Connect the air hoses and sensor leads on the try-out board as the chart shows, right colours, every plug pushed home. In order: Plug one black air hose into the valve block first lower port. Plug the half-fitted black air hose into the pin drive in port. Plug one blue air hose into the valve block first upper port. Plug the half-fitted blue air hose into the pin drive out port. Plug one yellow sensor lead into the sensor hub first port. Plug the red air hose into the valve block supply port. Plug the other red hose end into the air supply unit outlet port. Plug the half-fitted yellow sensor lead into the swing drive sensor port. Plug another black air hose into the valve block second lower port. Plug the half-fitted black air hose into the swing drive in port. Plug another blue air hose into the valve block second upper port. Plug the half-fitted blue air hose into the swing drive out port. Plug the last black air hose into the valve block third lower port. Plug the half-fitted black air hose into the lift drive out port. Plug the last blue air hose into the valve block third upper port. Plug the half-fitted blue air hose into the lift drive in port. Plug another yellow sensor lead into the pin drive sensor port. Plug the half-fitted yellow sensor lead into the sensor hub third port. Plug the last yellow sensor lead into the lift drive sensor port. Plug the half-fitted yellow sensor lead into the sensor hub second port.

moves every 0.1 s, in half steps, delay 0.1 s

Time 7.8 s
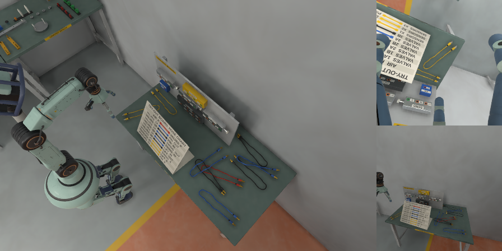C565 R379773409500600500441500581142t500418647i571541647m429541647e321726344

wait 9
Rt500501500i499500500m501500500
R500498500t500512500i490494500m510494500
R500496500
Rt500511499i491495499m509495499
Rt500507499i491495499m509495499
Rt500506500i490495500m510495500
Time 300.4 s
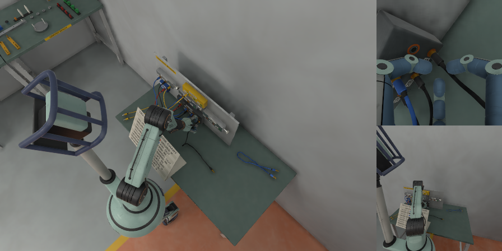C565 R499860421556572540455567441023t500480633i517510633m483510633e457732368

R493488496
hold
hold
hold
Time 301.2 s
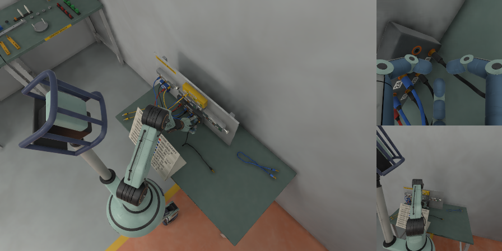C565 R502856416558574535441567456023t500480633i517510633m483510633e456727364

R534488443516558517500
R537498433514562516500
R537512425508560515500
R535522416505556514500
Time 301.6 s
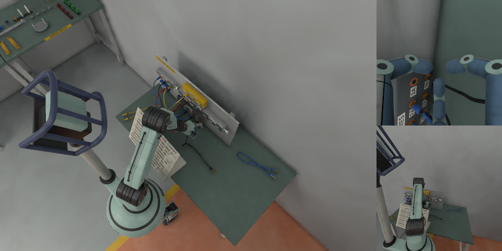C565 R508855403560578519423562489023t500480633i517510633m483510633e460725361

R532530411499552510500
R531532409495550509500
R528530410494548507500
R528526410493550504500
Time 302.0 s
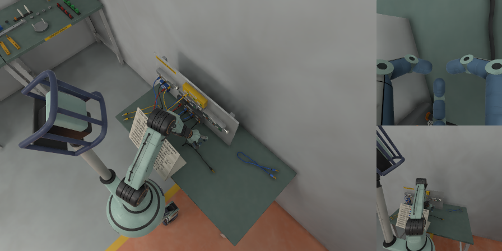C565 R516862381556582494420556523023t500480633i517510633m483510633e466728359

R529526408493554502500
R528526410495554503500
R527528416496550501500
R523530423494544500500
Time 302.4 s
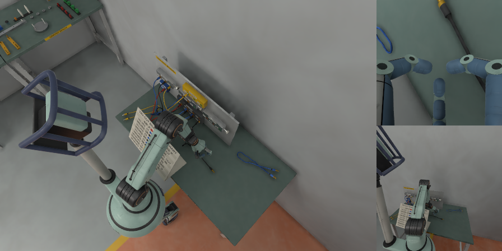C565 R521867364548583472432556548023t500480633i517510633m483510633e475733357

R516530440493536502500
R511528453495530503500
R509524467496520501500
R506518477498512501500
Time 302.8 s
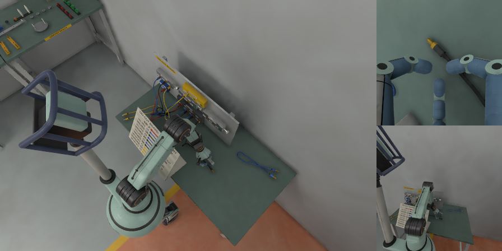C565 R524873351538582458445557561023t500480633i517510633m483510633e482739356

R503510488500508500500
hold
hold
hold
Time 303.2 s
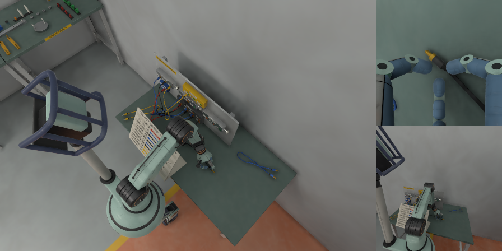C565 R525875349536582456448557564023t500480633i517510633m483510633e483741356

R509506498498498499500
R514512493
R512516495499498502500
R504518499
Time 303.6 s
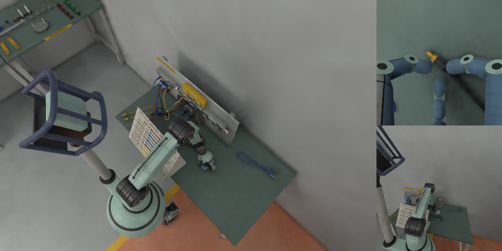C565 R527878348536582456447557563023t500480633i517510633m483510633e485743355

R500520500
R500518500
R500510500
hold
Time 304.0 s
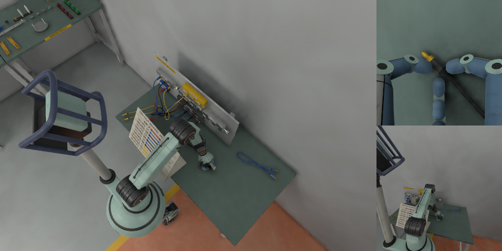C565 R527880348536582456447557563022t500480633i517509633m483508632e485745356

hold
R503510497m500502501
R504516495t500505500i495499500m504499501
hold
R504514493t500505500m504500501
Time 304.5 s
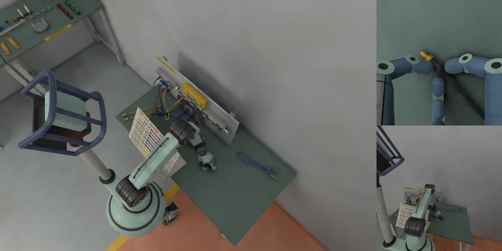C565 R527880348536582456447557563018t500483633i516506632m484506632e486745356

Rt500499500i495500500m505500500
Ri495499500m505500500
Ri500502500m505500500
Rm506500500
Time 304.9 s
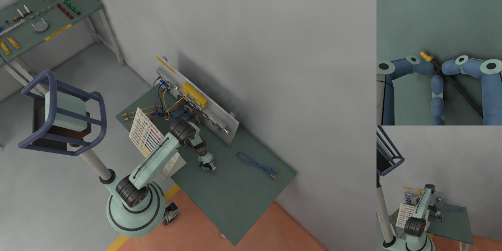C565 R527881348536582456447557563014t500482632i513505632m488504632e486746356

hold
R504512495i500503501m505500500
Rt500501500i499502500m502502499
Rt500503499i496501499m505500497
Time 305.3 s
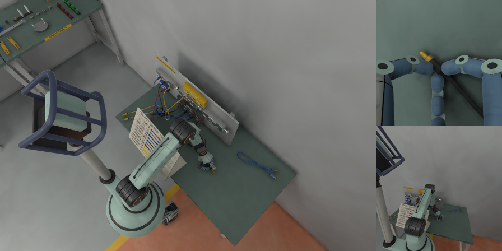C565 R527881348536582456447557563013t500482632i514505631m490503632e486746356

hold
hold
R501504496
R501496496
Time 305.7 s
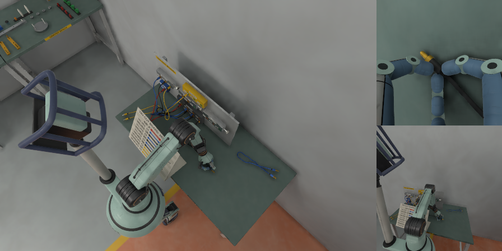C565 R527881347536582456447557563010t500484631i513505631m491503632e486746356

R501488498i496500499
R500480500t500502500i496499499m504499498
R500472500t500502499i495498498m505498497
R500470500t500503499i494498497m506498496
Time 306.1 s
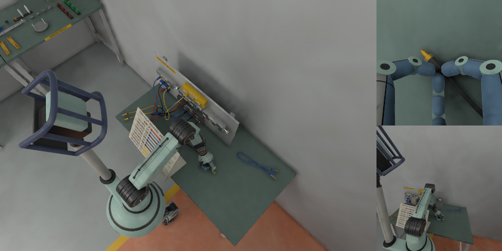C565 R527877347536582456447557563008t500486631i512505631m492503632e485742355

R501482498t500503499i493498497m507497496
hold
R500500500m508497496
Rt500502500i493498496m508497495
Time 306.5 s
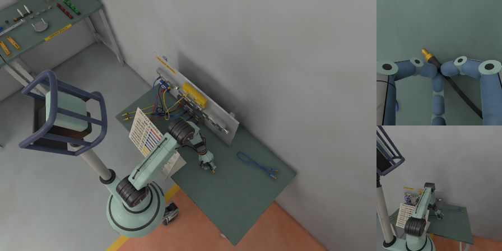C565 R527874347536582456447557563006t500488630i511505632m492503633e484740354

R499498502500498500500t500503499i491497495m510496494
R498482506498490499500t500505498i489496493m512495491
R495462511498480499500i488495492
R491442516498468501500t500504499m513496491
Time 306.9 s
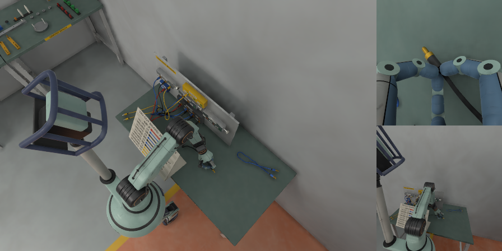C565 R527869349541581459441558556003t500491629i511503632m492501633e482736354

R488428522496460501500
R484418527494454500500m513495491
R481418530492452498500t500504498i488496492m514495490
R480418536490448497500
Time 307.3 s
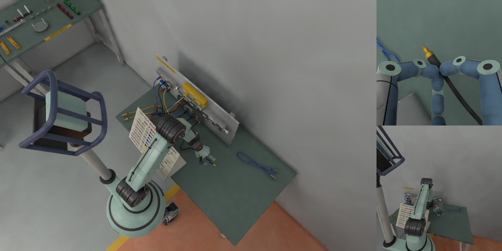C565 R524851356554580473426560529003t500491630i511504632m492502633e471721349

R480424542490446497500
R481438553490444497500i487495492
R481448563488442497500
R480460573485442496500
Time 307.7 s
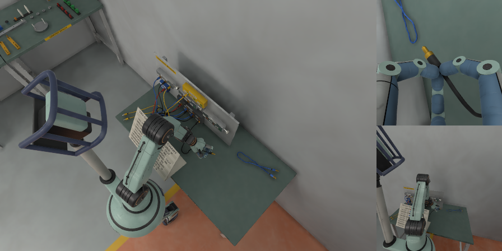C565 R520839367563577489422563495002t500491630i510503633m492501634e461710343

R480472580485442496500
R479480585485442496500
R479484585483444495500
R480488582483448493500
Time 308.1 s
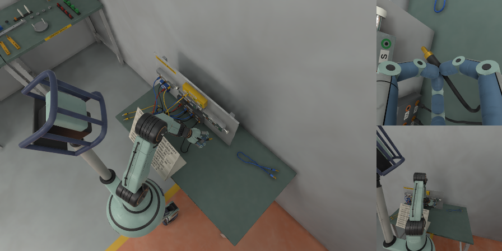C565 R515833388566574509438561451002t500491630i510503633m492501634e455709345

R481492578485452494500
R482494566489460495500
R485496556491466494500
R488496544493472494500
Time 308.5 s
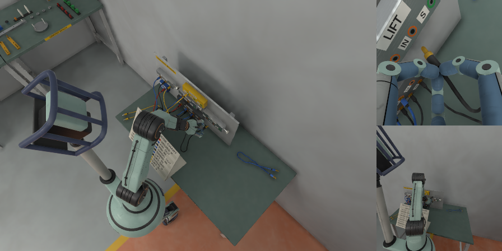C565 R511832400566573521456559432002t500491630i510503633m492501634e453710348

R489496534493478496500
R491498525495486496500
R494498515499492498500
R498498508
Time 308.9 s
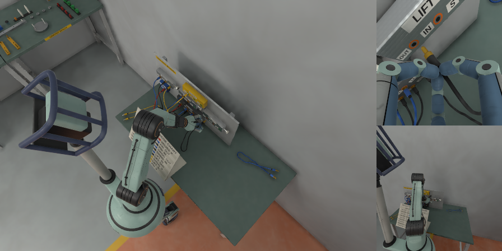C565 R509831406565572526466557425002t500491630i510503633m492501634e452711349

R499500502500498500500
hold
hold
hold
R503498503498496499500
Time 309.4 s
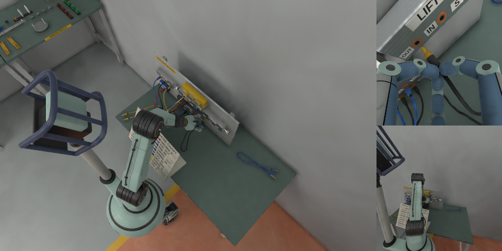C565 R509832407565572526467557425002t500491630i510503633m492501634e452711349

R507498506494494498500
R509500506492494498500
R509500506494494498500
R505500504
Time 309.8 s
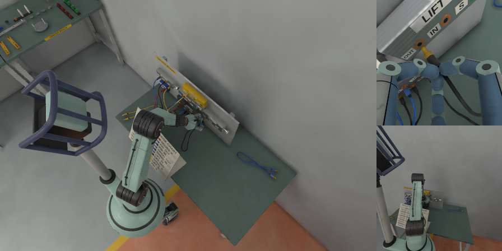C565 R511831408564572526471555422002t500491630i510503633m492501634e453711349

hold
hold
R499500502496498499500
R501500502
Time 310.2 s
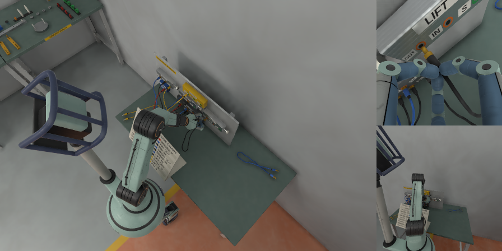C565 R511831408564572526472554421002t500491630i510503633m492501634e453712349

R505500505498500501500
R508500508
R511500511501498498500
R515500514503498497500
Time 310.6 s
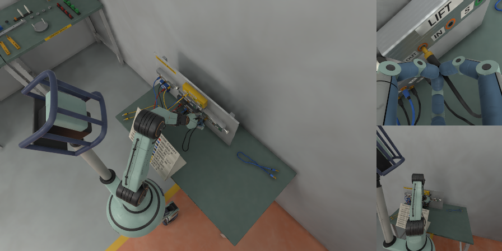C565 R512831410564572525472553420002t500491630i510503633m492501634e454712350

R518498517505498495500
R523500523505498495500
R521498522t500504498m515494489
R521500522
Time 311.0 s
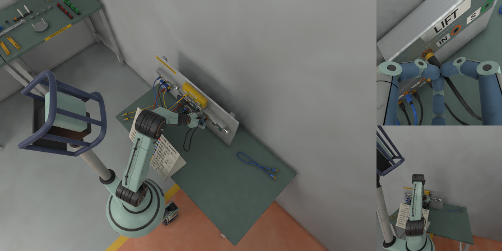C565 R515831412566570528475556421002t500493629i510506632m491504634e455714351

hold
hold
R506500508
R499500502
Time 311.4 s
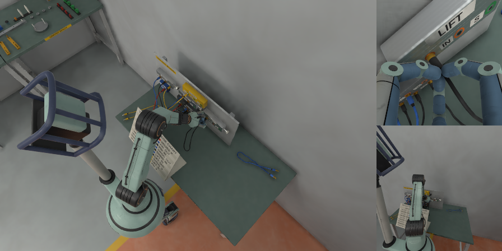C565 R515831412566570528475556421002t500494629i510506632m491504634e455714351

R498500499
R496500499
Rt500499499i492496494m510496492
Rt500493501i501501497m499502496
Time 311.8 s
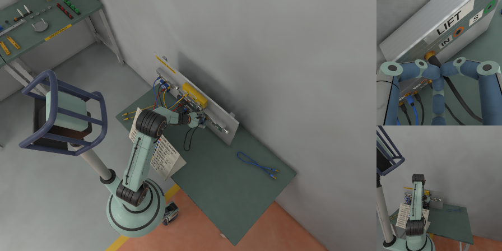C565 R515831412566570528475556421002t500493630i510504633m492502634e455714351

Rt500489503i506505500m492507499
Rt500490503i507506500m491508499
Ri507505501
Ri503502500
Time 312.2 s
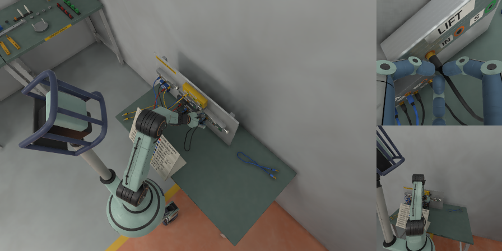C565 R515831412566570528475556421019t500482633i515509632m485509632e455713351

Rm499501500
hold
R496494499
R492488498
R486480496
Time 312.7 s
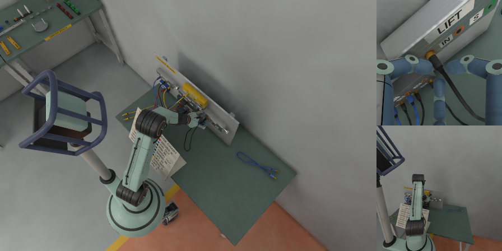C565 R514830412566570528475556421023t500481633i517510632m483510633e454713350

R483474495
R477470492
R477472492
R486482496
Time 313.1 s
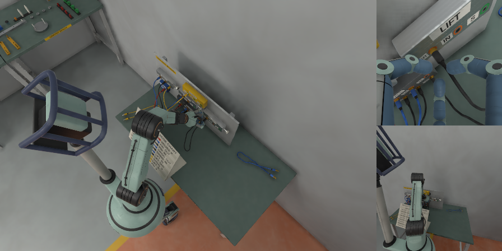C565 R510825411566569529475556421023t500481633i517510632m483510633e450708346

R496494499
hold
hold
R507486496508512500500
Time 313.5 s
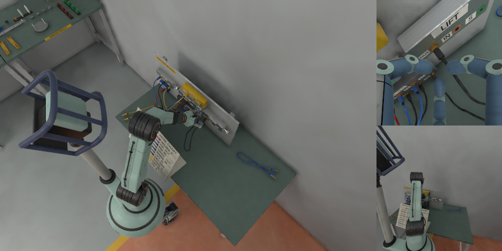C565 R509823410566570529475556421023t500481633i517510632m483510633e450707346

R515468490518526501500
R528450487527540501500
R543436487531550502500
R555426488533550501500
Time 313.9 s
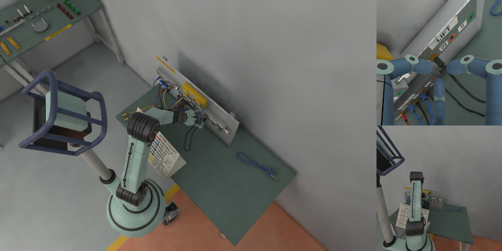C565 R514815408571566523459566438023t500481633i517510632m483510633e449705342

R561420488532548496500
R560414483531546494500
R557410482531542492500
R556410484530538489500
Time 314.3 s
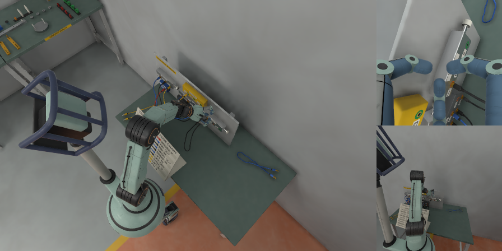C565 R527797405579560512444578473023t500481633i517510632m483510633e449702336

R564414486526536488500
R575428491518534486500
R588444497508530486500
R596468505492522483500
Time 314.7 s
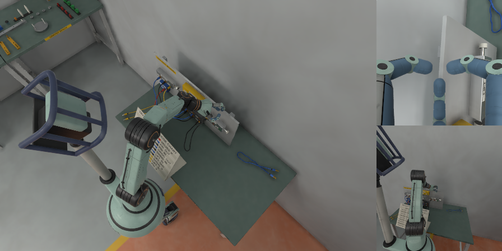C565 R542779402585552500448585502023t500481633i517510632m483510633e452703337

R599486510476514483500
R590502512462506486500
R582510512456502486500
R564514509464500488500
